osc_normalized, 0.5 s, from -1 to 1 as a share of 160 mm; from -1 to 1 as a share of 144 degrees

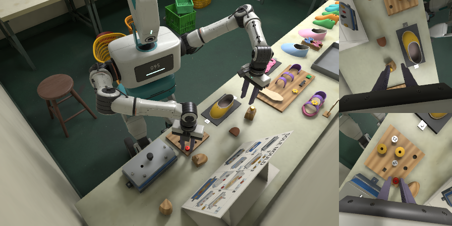R 497 -25 29, 0 0 -100, 71 71 0, 29. L 460 330 133, 0 1 -100, -99 -10 0, 40. Base. Camera 954 -328 954, -57 28 -77, 48 88 -4

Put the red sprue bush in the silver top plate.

[0.001, -0.001, -0.001, 0.000, 0.000, 0.000, 0.99, 0.000, 0.000, 0.000, 0.000, 0.000, 0.000, 0.37, 0.000, 0.000, 0.000]
